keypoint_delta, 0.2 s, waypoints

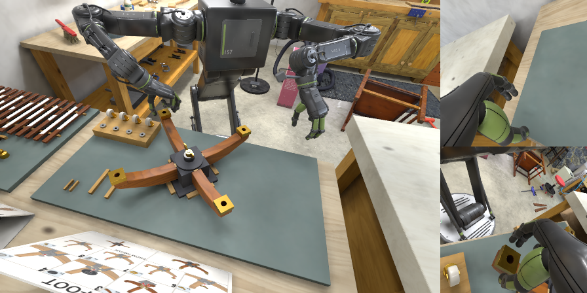R -177 476 636, -1 100 -4, 86 3 50, 56, tips 15 11 124, 24 82 126, 6 82 125, -10 41 64, -22 39 58. L 311 442 528, 0 100 0, -51 0 86, 56, tips 15 -12 125, 24 -82 125, 7 -83 125, -10 -40 66, -21 -39 59. Base. Camera 1385, 5 72 69, 100 -7 0

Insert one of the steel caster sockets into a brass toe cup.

R500488501497500497505501501t500499500i500500500m500501500r500499501l500500501 L500500500498500504502500496t500500500i500499500m500500500r500500500l500500499 B500500500
